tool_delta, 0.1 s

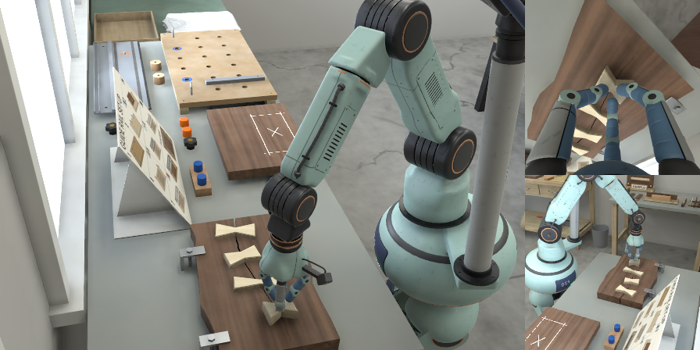R 66 830 742, 0 100 0, -93 0 -36, 15, tips 0 -16 147, 13 8 147, -13 8 147. Base. Camera 916, 2 58 81, 100 -3 0

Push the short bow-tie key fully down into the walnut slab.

R500504501500500500490t500506500i495497500m505497500 B500500500
